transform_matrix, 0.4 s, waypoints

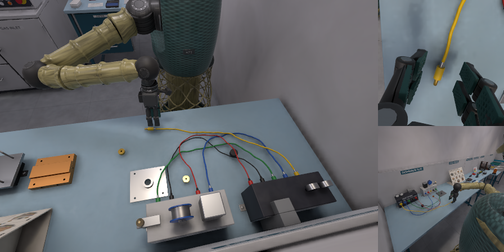R 528 -187 67, 24 -2 -97, 97 -5 24, 50. Base. Camera 1010 -97 692, -56 8 -82, 10 99 3
matrix: 0.051 0.970 0.238 0.528 0.999 -0.048 -0.019 -0.187 -0.007 0.238 -0.971 0.067; gripper: 0.050
base: 0.000 0.000 0.000

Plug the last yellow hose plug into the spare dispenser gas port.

matrix: 0.050 0.970 0.240 0.529 0.999 -0.047 -0.020 -0.186 -0.008 0.240 -0.971 0.065
